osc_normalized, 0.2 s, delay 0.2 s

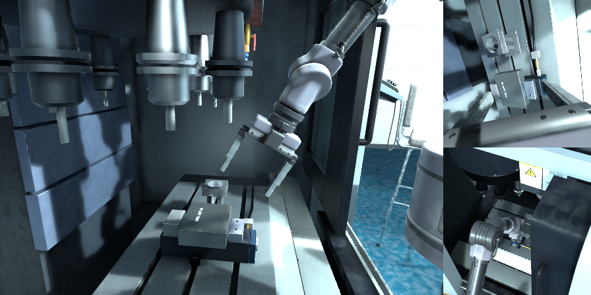R 478 -378 179, 33 -33 -88, -62 63 -47, 110. Camera 885 50 408, -59 -77 -25, -79 61 1

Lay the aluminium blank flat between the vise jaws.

done
